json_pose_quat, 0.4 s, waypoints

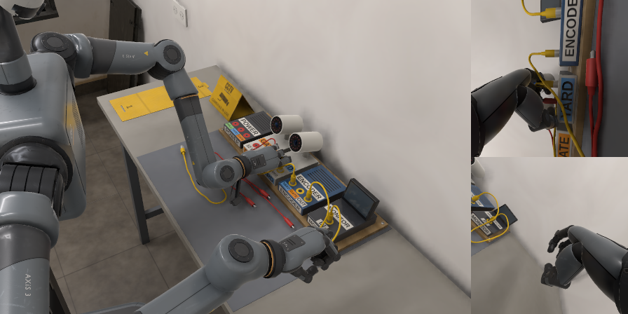R 559 -338 210, 57 -13 -81, 79 35 50, 13, tips 17 26 108, 26 66 109, 6 44 75, -13 40 67. L 634 147 59, 49 73 -48, -86 30 -42, 15, tips 17 -25 109, 26 -69 108, 6 -44 77, -13 -40 67. Base. Camera 250 -788 927, 21 73 -65, 97 -26 1
{"right": {"position": [0.559, -0.338, 0.210], "rotation": [0.286, 0.555, 0.772, 0.119], "gripper": 0.013, "thumb": [0.017, 0.026, 0.108], "index": [0.026, 0.066, 0.109], "middle": [0.006, 0.044, 0.075], "ring": [-0.013, 0.040, 0.067]}, "left": {"position": [0.634, 0.147, 0.059], "rotation": [0.493, -0.580, 0.636, 0.121], "gripper": 0.015, "thumb": [0.017, -0.025, 0.109], "index": [0.026, -0.069, 0.108], "middle": [0.006, -0.044, 0.077], "ring": [-0.013, -0.040, 0.067]}, "base": [0.000, 0.000, 0.000]}

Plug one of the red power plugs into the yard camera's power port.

{"right": {"position": [0.559, -0.338, 0.209], "rotation": [0.286, 0.556, 0.772, 0.118], "index": [0.026, 0.067, 0.109]}, "left": {"position": [0.634, 0.146, 0.059], "rotation": [0.494, -0.580, 0.637, 0.122], "gripper": 0.014, "thumb": [0.018, -0.026, 0.108], "index": [0.026, -0.068, 0.109], "middle": [0.006, -0.044, 0.076], "ring": [-0.013, -0.040, 0.066]}}
